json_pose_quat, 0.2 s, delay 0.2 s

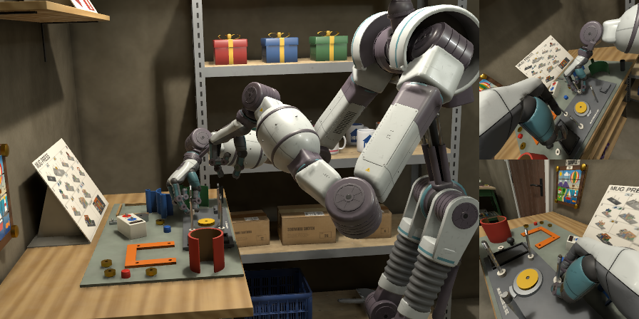R 689 -167 65, -23 38 -90, 86 51 0, 5, tips 22 38 153, 24 74 155, 9 55 85. L 567 -9 220, 0 0 -100, -90 44 0, 14, tips 22 -34 153, 23 -83 155, 9 -54 92. Base. Camera 656 1652 623, -7 -97 -22, -100 8 -3
{"right": {"position": [0.689, -0.167, 0.065], "rotation": [0.198, -0.485, -0.845, -0.112], "gripper": 0.005, "thumb": [0.022, 0.038, 0.153], "index": [0.024, 0.074, 0.155], "middle": [0.009, 0.055, 0.085]}, "left": {"position": [0.567, -0.009, 0.220], "rotation": [0.002, -0.531, 0.847, -0.001], "gripper": 0.014, "thumb": [0.022, -0.034, 0.153], "index": [0.023, -0.083, 0.155], "middle": [0.009, -0.054, 0.092]}, "base": [0.000, 0.000, 0.000]}

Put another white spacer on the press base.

{"right": {"position": [0.689, -0.167, 0.043], "rotation": [0.197, -0.485, -0.845, -0.112], "gripper": 0.000, "thumb": [0.023, 0.042, 0.152], "index": [0.024, 0.069, 0.154], "middle": [0.009, 0.054, 0.084]}, "left": {"position": [0.567, -0.009, 0.219], "thumb": [0.021, -0.034, 0.153], "middle": [0.008, -0.054, 0.092]}}
